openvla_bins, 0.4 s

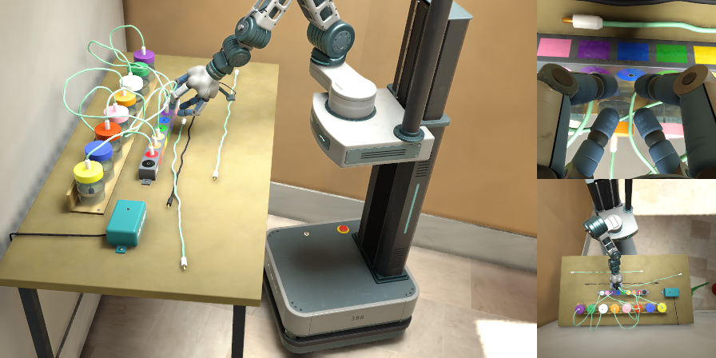R -276 -226 1829, -71 54 45, -51 6 -86, 29, tips 0 -24 157, 23 0 158, 0 23 157, -23 0 157. Base. Camera 1049, 6 -79 -61

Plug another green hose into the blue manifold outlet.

139 123 129 201 110 92 48 128 128 128 128 128 128 128 128 128 128 128 128 128 128 128
